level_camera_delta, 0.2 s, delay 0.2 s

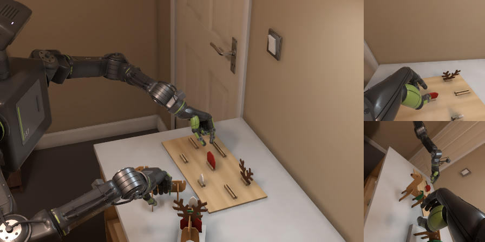R -69 1010 1189, 28 94 19, 18 -25 95, 22, tips 15 28 124, 21 65 125, 4 65 125, -12 66 122, -28 68 109. L 94 1043 1518, 28 79 -55, -88 -1 -48, 5, tips 15 -33 124, 16 -61 125, 6 -44 74, -10 -40 65, -22 -39 59. Base. Camera 1947, 0 53 84, 100 -1 0

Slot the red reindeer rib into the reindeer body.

R500500500500500500499t500501500i500501500m500500500r500500500l500500500 L503516505499498499501t500501500i499499500m500500499r500500500l500500500
